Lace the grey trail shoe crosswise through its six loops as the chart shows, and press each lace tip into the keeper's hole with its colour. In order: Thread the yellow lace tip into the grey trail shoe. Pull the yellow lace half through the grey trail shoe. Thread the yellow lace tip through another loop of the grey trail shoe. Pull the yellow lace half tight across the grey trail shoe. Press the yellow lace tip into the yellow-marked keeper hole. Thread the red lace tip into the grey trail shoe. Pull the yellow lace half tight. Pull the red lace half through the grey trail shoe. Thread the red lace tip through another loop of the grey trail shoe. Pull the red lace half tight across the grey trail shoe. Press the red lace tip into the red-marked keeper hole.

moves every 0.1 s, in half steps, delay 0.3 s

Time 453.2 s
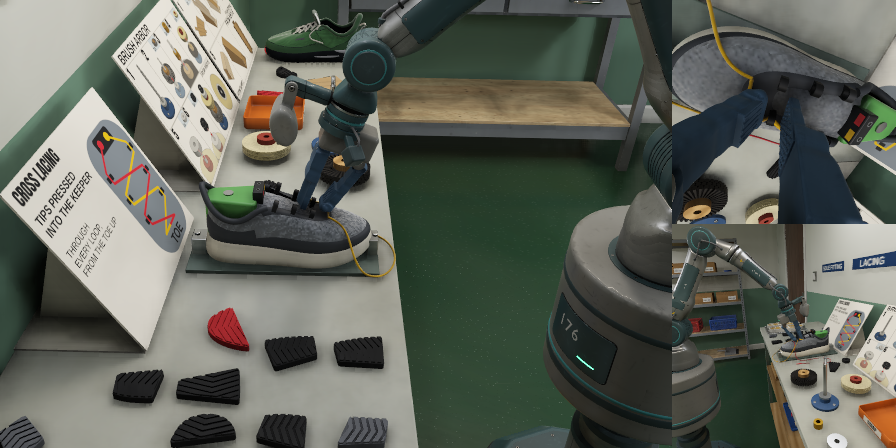C533 R494642481466594500406466496018e593525477

hold
hold
hold
hold
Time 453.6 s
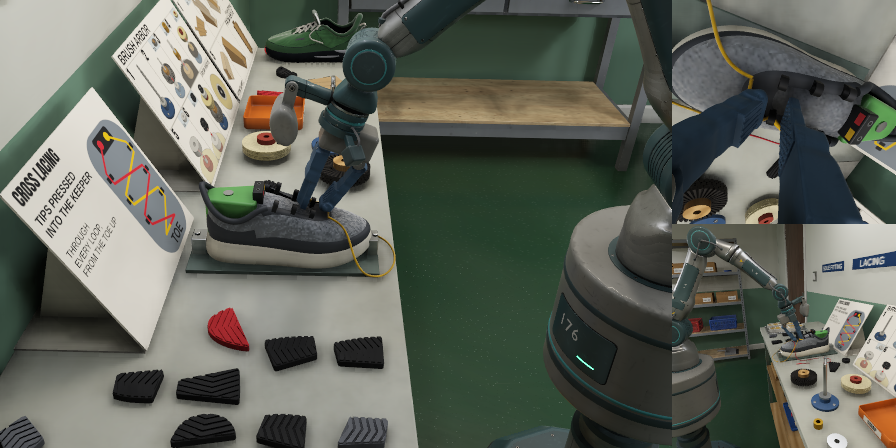C533 R494642481466594500406466496018e593525477

R504500504
hold
hold
hold
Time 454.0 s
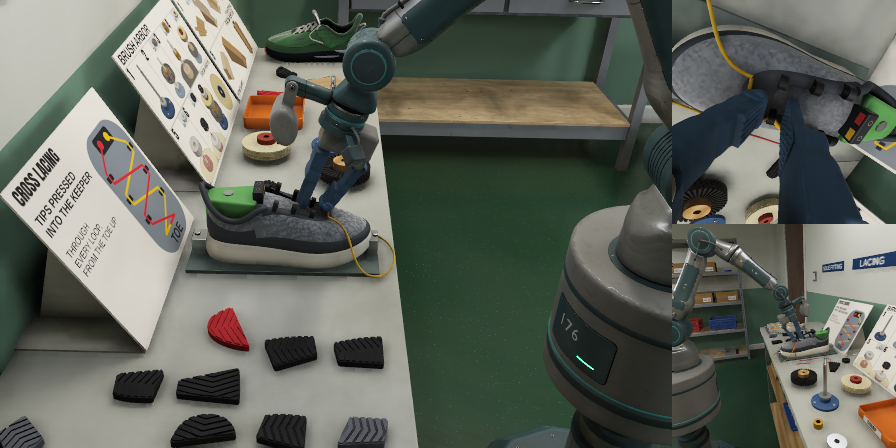C533 R494642481466594500406466496018e593525477

hold
hold
hold
hold
